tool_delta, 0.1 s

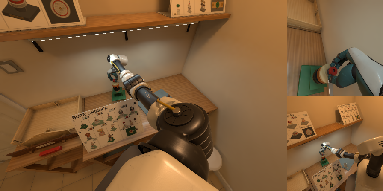R -262 550 667, 0 100 0, -95 0 30, 21, tips 16 27 125, 24 63 126, 6 63 126, -10 41 66, -22 39 59. Base. Head -55 49. Camera 773, 0 75 66, 100 0 0

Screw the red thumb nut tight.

R501500499500500522484t500512497i499495498m500496498r500500497l501501497 B500500500
